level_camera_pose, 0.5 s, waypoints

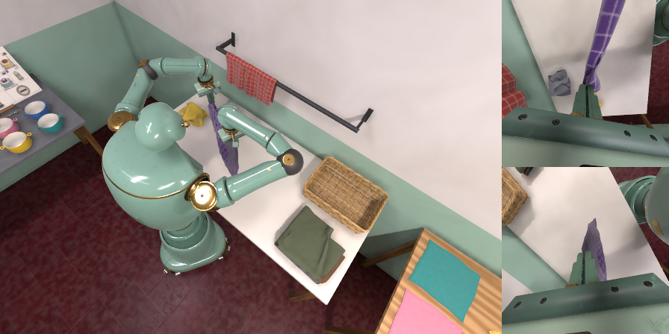R -16 896 649, 12 99 7, -90 14 -42, 2. L -143 897 913, 12 99 6, -90 13 -42, 2. Base. Camera 1288, 5 86 51, 100 -6 0
R496724412512599507410514458002 L464724478512599506410513458002 B500500500

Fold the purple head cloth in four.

R496724412512599506410514458004 L464724478512599506410513457000
